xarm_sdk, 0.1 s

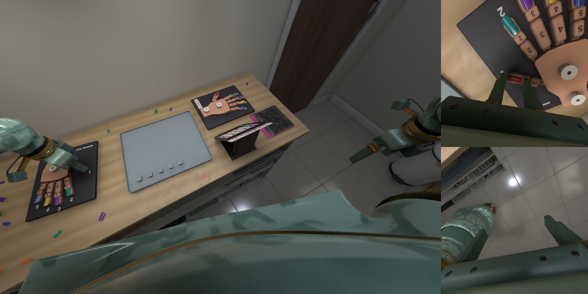R 236 -523 132, 0 0 -100, 0 -100 0, 110. L 440 453 43, 0 1 -100, 56 83 0, 31. Base. Camera 134 -14 549, 48 -10 -87, -21 -98 0
right.set_servo_cartesian([236.5, -522.6, 132.1, -180.0, 0.1, 0.0])
right.set_gripper_position(850)
left.set_servo_cartesian([440.3, 452.7, 43.2, 179.8, -0.4, 145.8])
left.set_gripper_position(236)
base.move(0.0, 0.0, 0.0)

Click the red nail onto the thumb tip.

right.set_servo_cartesian([236.6, -522.8, 132.0, -179.9, 0.0, 0.0])
left.set_servo_cartesian([440.6, 452.7, 46.5, 179.7, -0.4, 145.8])
base.move(-0.1, 0.1, 0.0)
